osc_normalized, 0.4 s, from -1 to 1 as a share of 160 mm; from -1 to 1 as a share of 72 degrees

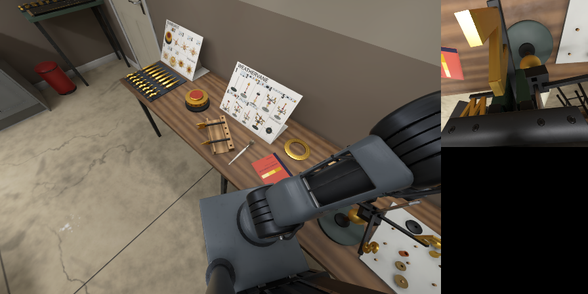R 54 -416 244, 0 0 -100, -84 -55 0, 9. Base. Camera 8 151 786, 52 -12 -84, -22 -98 0

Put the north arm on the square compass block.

[-0.051, -0.047, -0.012, 0.000, -0.003, 0.026, 1.00, 0.000, 0.000, 0.000]
